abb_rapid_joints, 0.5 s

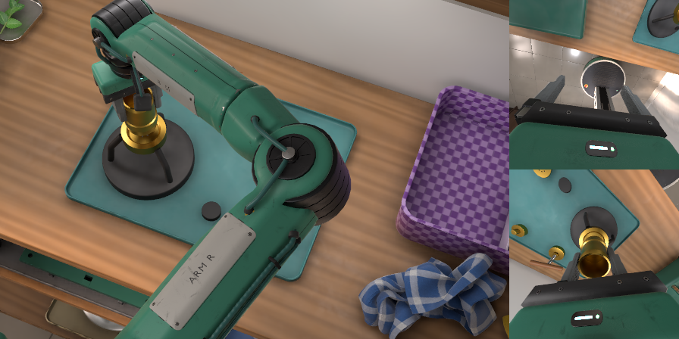R joints 106 24 -109 91 -75 78 -163, 619 -84 940, 0 0 -100, -71 70 0, 50. L joints 114 52 -84 126 -63 100 -102, 409 201 1100, -1 -1 -100, 0 -100 1, 110. Torso joints 566. Camera -34 -479 2095, 46 14 -88, 32 -95 2
T_ROB_R: MoveAbsJ [106.1,24.3,-109.0,90.7,-75.3,77.9,-162.9], vmax, fine, tool0;
T_ROB_R: g_MoveTo 49.5;
T_ROB_L: MoveAbsJ [113.9,51.8,-84.3,126.3,-63.0,99.9,-102.3], vmax, fine, tool0;
T_ROB_L: g_MoveTo 110.0;
Set_torso [565.6];

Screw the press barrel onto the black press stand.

T_ROB_R: MoveAbsJ [104.7,24.3,-109.5,90.8,-76.6,76.7,-162.6], vmax, fine, tool0;
T_ROB_R: g_MoveTo 41.5;
T_ROB_L: MoveAbsJ [113.9,51.9,-84.3,126.3,-63.0,99.9,-102.3], vmax, fine, tool0;
